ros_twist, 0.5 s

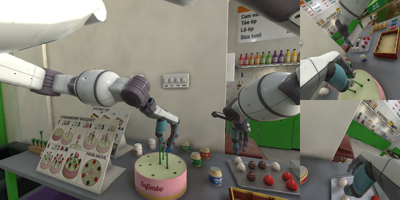R 865 -444 89, 1 1 -100, 88 -48 1, 45, tips 21 25 153, 34 90 155, 9 91 155. L 577 -144 187, 11 4 -99, -79 61 -6, 0, tips 22 -46 152, 34 -64 154, 9 -69 154. Base. Camera 34 -296 417, 92 37 -9, 37 -93 -2

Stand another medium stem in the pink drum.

right_twist: {linear: {x: 0.000, y: 0.000, z: 0.000}, angular: {x: 0.00, y: 0.00, z: 0.00}}
right_gripper: {position: 0.045}
right_thumb: {thumb_x: 0.000, thumb_y: 0.000, thumb_z: 0.000}
right_index: {index_x: 0.000, index_y: 0.000, index_z: 0.000}
right_middle: {middle_x: 0.000, middle_y: 0.000, middle_z: 0.000}
left_twist: {linear: {x: 0.000, y: 0.000, z: -0.023}, angular: {x: 0.00, y: 0.00, z: 0.00}}
left_gripper: {position: 0.000}
left_thumb: {thumb_x: 0.000, thumb_y: 0.000, thumb_z: 0.000}
left_index: {index_x: 0.000, index_y: 0.000, index_z: 0.000}
left_middle: {middle_x: 0.000, middle_y: 0.000, middle_z: 0.000}
cmd_vel: {linear: {x: 0.000, y: 0.000}, angular: {z: 0.000}}
